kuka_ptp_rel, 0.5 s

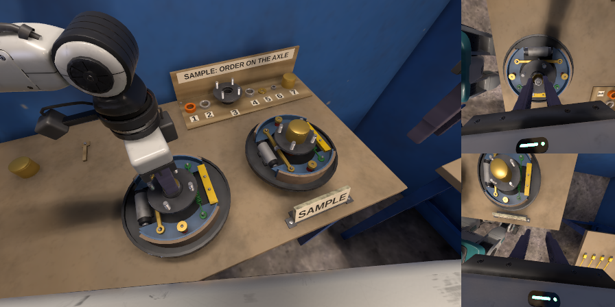R joints 122 79 -101 115 104 -105 21, 360 -380 238, 0 0 -100, 30 -96 0, 41. L joints 98 36 -92 124 97 -89 -157, 344 107 145, 0 0 -100, 90 43 0, 27. Torso joints 368. Base. Head -4 54. Camera 143 -5 507, 58 -4 -81, -7 -100 0

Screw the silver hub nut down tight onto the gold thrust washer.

L: PTP_REL {A1 1.47, A2 -0.05, A3 -2.17, A4 -0.19, A5 0.39, A6 1.65, A7 38.58}
